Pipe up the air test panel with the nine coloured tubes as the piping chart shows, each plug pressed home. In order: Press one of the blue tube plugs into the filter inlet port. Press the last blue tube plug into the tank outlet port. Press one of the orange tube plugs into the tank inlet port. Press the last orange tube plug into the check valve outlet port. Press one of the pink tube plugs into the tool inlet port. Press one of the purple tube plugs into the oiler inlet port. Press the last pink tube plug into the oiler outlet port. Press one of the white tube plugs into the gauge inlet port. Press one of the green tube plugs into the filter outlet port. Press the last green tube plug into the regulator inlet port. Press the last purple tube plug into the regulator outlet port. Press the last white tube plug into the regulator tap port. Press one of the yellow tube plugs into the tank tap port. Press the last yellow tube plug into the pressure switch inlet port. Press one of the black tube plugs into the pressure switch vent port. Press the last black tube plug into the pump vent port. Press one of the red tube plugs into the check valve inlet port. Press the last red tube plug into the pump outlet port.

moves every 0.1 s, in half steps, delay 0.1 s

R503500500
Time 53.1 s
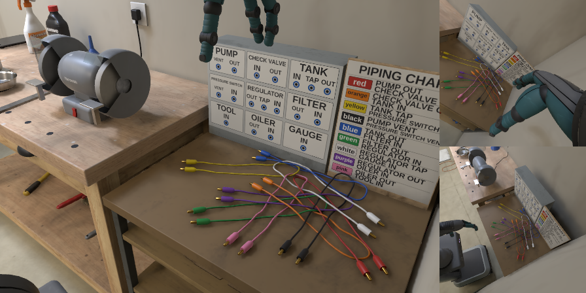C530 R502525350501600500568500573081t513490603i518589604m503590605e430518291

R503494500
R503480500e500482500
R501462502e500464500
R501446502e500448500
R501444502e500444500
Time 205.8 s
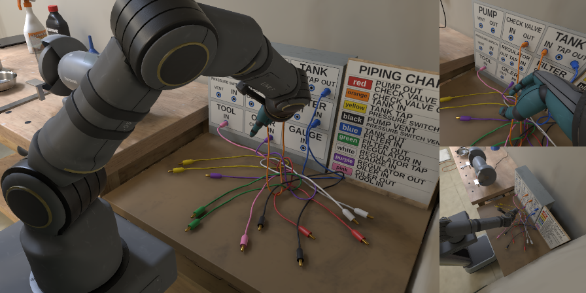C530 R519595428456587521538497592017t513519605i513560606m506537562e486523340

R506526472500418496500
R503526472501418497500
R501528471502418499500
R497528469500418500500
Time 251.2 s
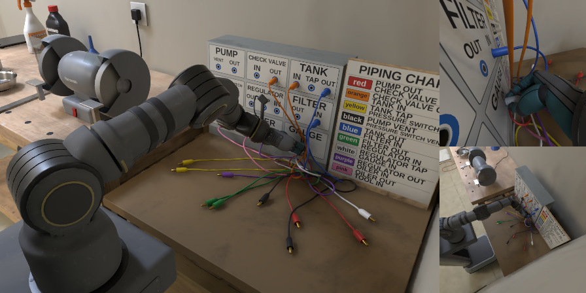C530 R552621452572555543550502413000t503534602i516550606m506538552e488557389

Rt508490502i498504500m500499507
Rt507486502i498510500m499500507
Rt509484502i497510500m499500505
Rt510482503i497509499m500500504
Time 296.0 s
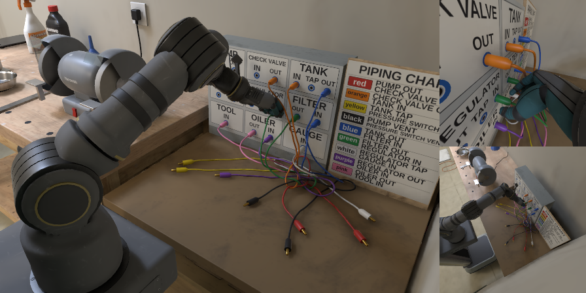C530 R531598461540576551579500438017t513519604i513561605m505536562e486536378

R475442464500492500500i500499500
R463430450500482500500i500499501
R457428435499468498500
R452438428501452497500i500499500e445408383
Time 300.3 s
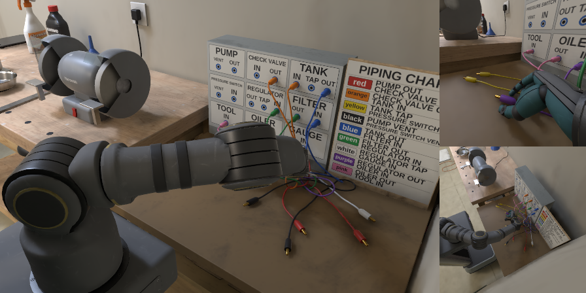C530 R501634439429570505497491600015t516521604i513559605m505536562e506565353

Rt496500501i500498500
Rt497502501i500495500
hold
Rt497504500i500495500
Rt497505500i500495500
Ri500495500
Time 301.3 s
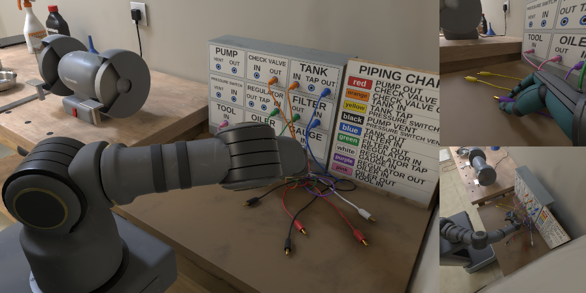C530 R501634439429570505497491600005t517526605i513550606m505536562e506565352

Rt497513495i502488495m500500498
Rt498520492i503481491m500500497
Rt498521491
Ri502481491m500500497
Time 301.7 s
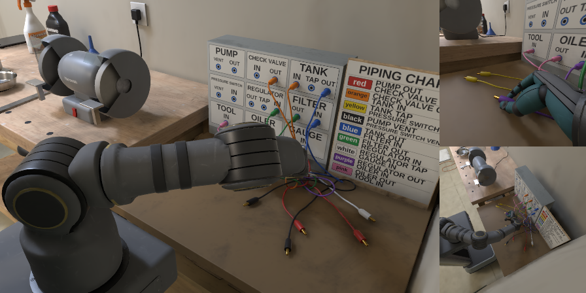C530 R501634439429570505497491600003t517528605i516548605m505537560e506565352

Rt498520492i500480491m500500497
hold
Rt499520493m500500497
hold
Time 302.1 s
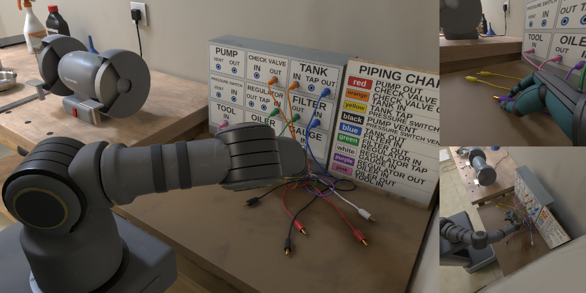C530 R501634439429570505497491600002t517528604i513548605m505537557e506565352

hold
R500496500i504481491m500500498
R496490500
R486480500
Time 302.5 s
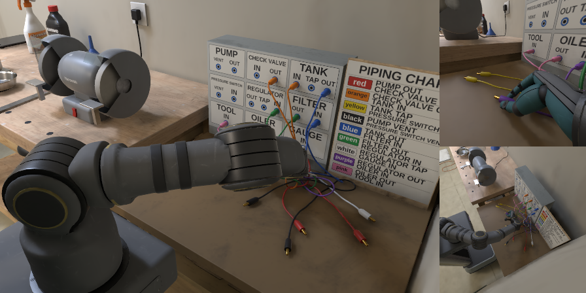C530 R501634439429570505497491600002t517528605i513548605m505537554e506565352

R476472499t499514495i502487495m500501499
R460472497t499509497i501492497m500501499
R446474496
R438478496
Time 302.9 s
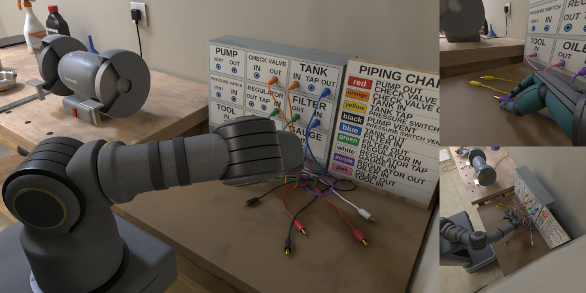C530 R496630439429570505497491600003t516528605i513549605m505538553e506560349

R434478497t500510497i502490497
R437470495500502500500
R445458495500506500500
R465436496500518500500
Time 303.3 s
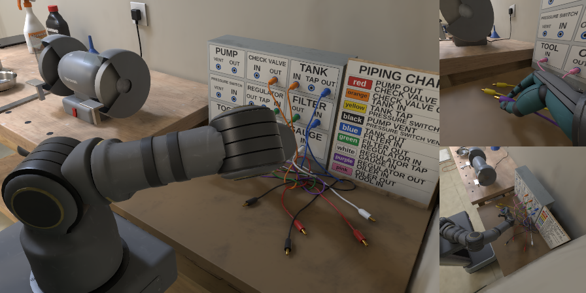C530 R485626438429571505498491600003t516528604i514549606m505538553e505554346

R488414503497532499500t500509497
R517396515496550500500
R537390529494564499500
R548396538496576500500
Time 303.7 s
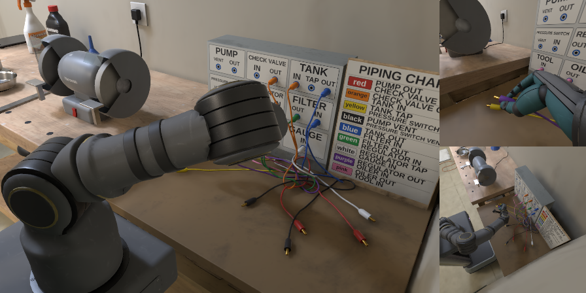C530 R484611440432571519519492598004t516527604i514549606m505538553e499540338

R550406542496582500500t500512497i501489496
R542422540496584500500t501514496i502487495
R534434535496586500500t501516495i502485494
R524448530496586500500t501517494i503483493
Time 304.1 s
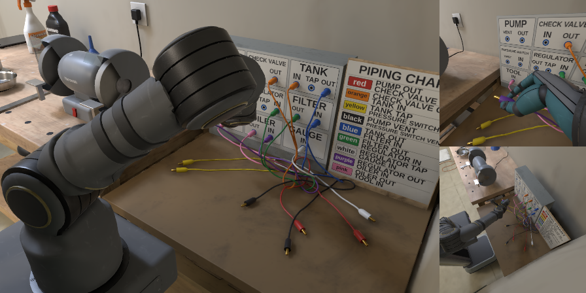C530 R492596448448572545561495579003t516528605i513549606m505538553e489526337

R518458524497586502500t501519493i503481492
R511470521497586502500t501519492i504480491
R507476519498586501500e419448570
R504480514498586501500i501479490e436466571
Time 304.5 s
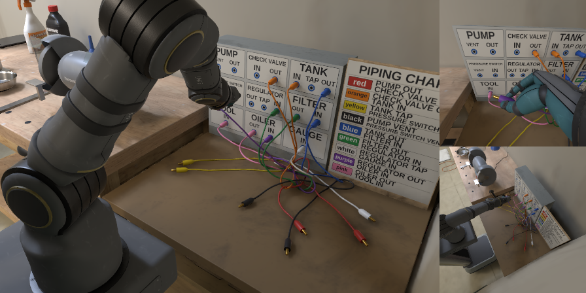C530 R496589452475573564592498539002t516529604i515549606m505538553e475514346

R504482510498586501500e464488570
R504488507497586502500e494506573
R507498507497586502500e517526584
R516518518498582504500e537550600
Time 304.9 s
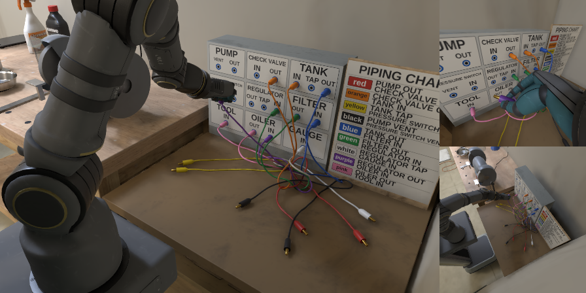C530 R498586454508573568600499490002t517529604i515549606m505538553e471514358

R526540531498574504500e544572614
R540560548497562502500
R549568559498548501500
R550558561499534498500
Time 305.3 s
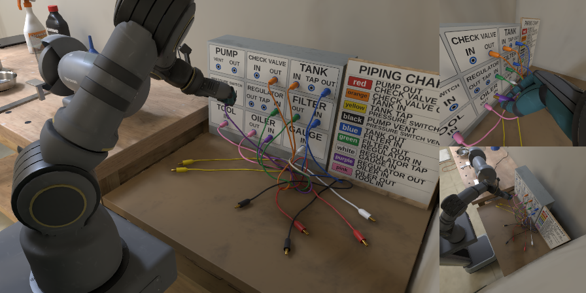C530 R504592459533574558587500450002t517529604i515549606m505538553e478526377

R544542555499520498500t502519493
R534522542
R523510528500502500500
R514504515
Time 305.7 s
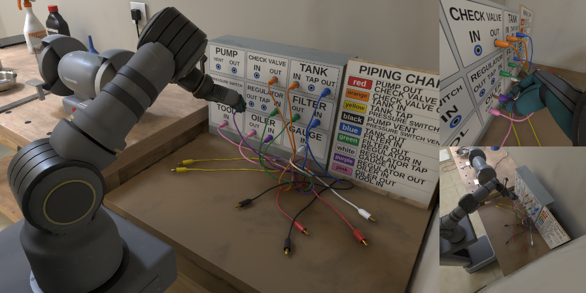C530 R511599468540575553580500440003t518528604i515549606m505538553e479536386

Rt501513496i501485494
Rt499508498i500491497
hold
hold
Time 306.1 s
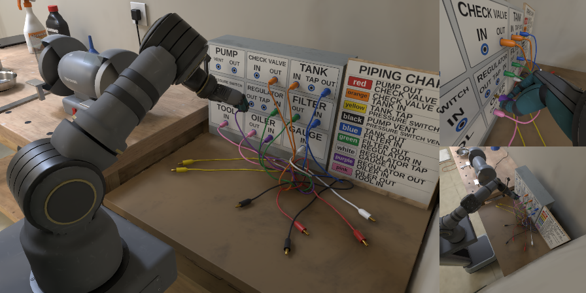C530 R512599469540575553580500440003t518528605i513549606m505538553e479536386

hold
hold
hold
hold
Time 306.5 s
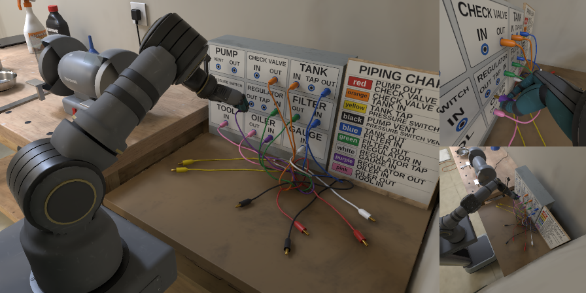C530 R512599469540574553580500440004t517527605i513549606m505538553e479536386

hold
hold
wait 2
R506498506500496500500
R511498510500494500500
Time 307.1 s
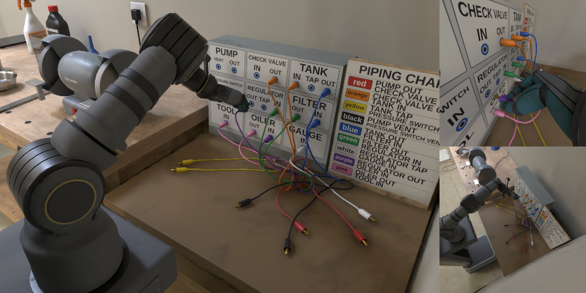C530 R512599469540574553580500440004t517527605i513549606m505538553e479536386

R513498513500494500500
R513498513
R509498511
R507500507
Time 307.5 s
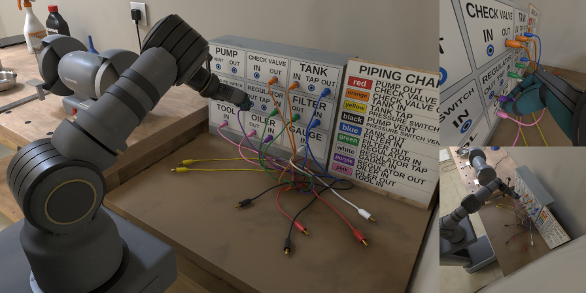C530 R514599472538574555582500443004t517527605i513549606m505538553e479537387

R508502505
R507502503
R508500505
R506498506
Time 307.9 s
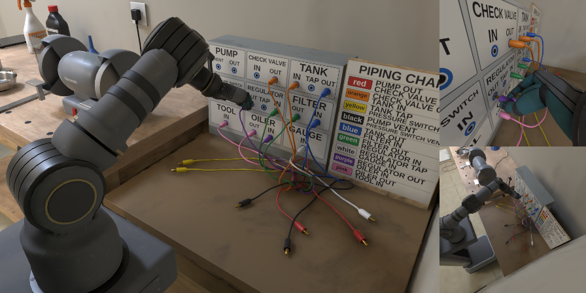C530 R515600473538575555582500443004t517527605i513549606m505538553e479538388

hold
Rt501510497i502489496
Rt501512496i502487495
Rt501514495i502485494
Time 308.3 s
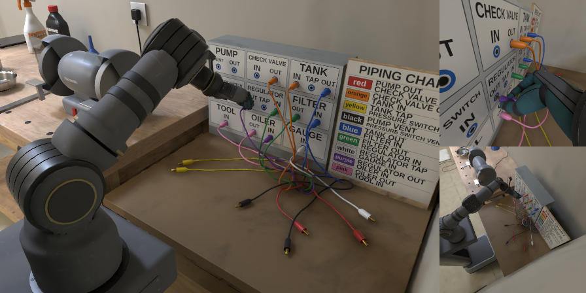C530 R515599473538575555582500443003t517528605i513549606m505538553e479539388

Rt502516494i503484493
Rt502519493i504481492
R505498504t502520492i504480491
R507498507500504500500
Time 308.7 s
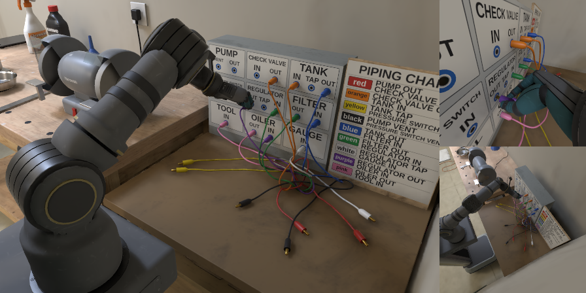C530 R515599473538574555582500443003t517528604i513548605m505538553e479539388

R510498512500508500500
R510500515500512500500
R511500517500514500500
R511500517500514500500
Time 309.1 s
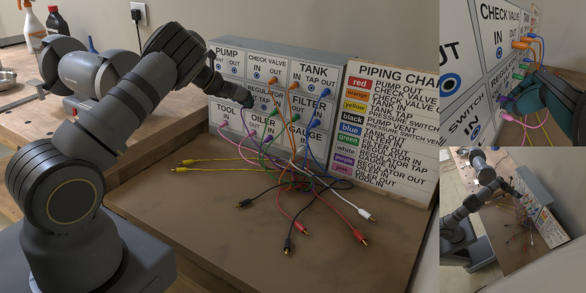C530 R516599474541575552579500439002t516529604i513549605m505538553e478541391

R511500517502510499500
R512500516502506499500
R511502514t506518493
R510502512
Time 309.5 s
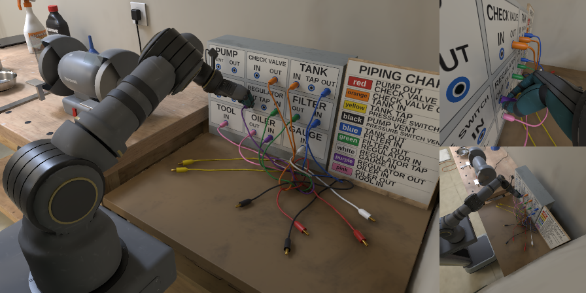C530 R517599475544575550575500434002t513530604i513550606m505538553e477544393

hold
hold
R507500507500500500500t505513496i503484494
Rt502504499i501494499
Rt500499500i500501500
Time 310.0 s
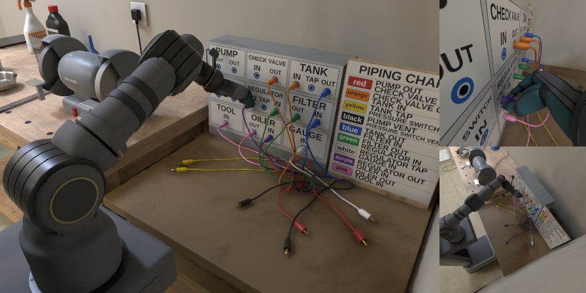C530 R517599476544575550575500434002t514529604i513550606m505538553e477544394

Rt500499500i500501500
Rt500498500i500501499
Rt501497500i500502499
Rt501493500i499506499m500500501
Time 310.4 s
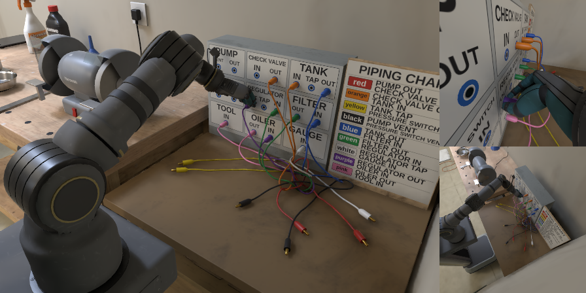C530 R518599477544575550575500434005t513528604i513552606m505538553e476545394

Rt501489500i500509499m500500503
Rt501487501i500506500m500499504
Rt501488501m500498506
R500500500t502491501m500499506
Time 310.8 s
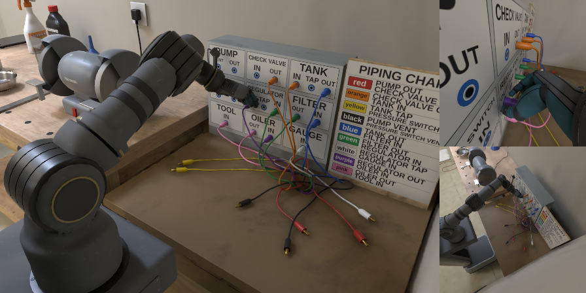C530 R518599477544575550575500434017t511519604i513560605m505537556e476545394

R496492498m500500505
R493482493t503496500
R487464482t503498500
R482448469500498500500t501503500m500500501
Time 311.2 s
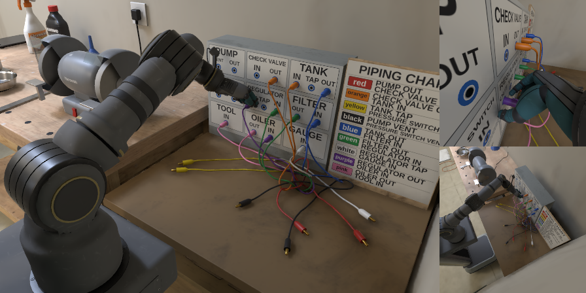C530 R517597476544575550575500434023t513513604i513560605m505536562e476542393

R475430449497494499500t500506500
R475420431494490499500t499506500e503418427
R484420411491482496500e500408403
R498430395484472494500e493404384
